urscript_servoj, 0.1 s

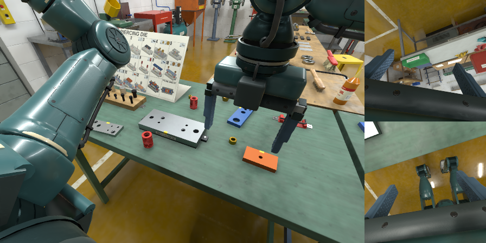R joints 113 5 -82 93 -67 98 -89, 347 62 227, 0 0 -100, 0 -100 0, 110. L joints 101 22 25 106 34 101 -15, 34 450 423, -68 2 -74, -40 -85 35, 110. Torso joints 338. Base. Head 30 39. Camera 104 43 428, 68 39 -62, 50 -87 0
servoj([1.9683, 0.0815, -1.4330, 1.6189, -1.1635, 1.7102, -1.5475]) # right
rq_move(0) # right
servoj([1.7546, 0.3823, 0.4394, 1.8443, 0.5848, 1.7651, -0.2696]) # left
rq_move(0) # left
set_torso([0.338])
set_base([0.000, 0.000, 0.0000])
set_head([0.5208, 0.6732])

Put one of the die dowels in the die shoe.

servoj([1.9631, 0.0821, -1.4374, 1.6244, -1.1680, 1.7048, -1.5451]) # right
servoj([1.5813, 0.4625, 0.3294, 1.8377, 0.5860, 1.7938, -0.5310]) # left
set_torso([0.341])
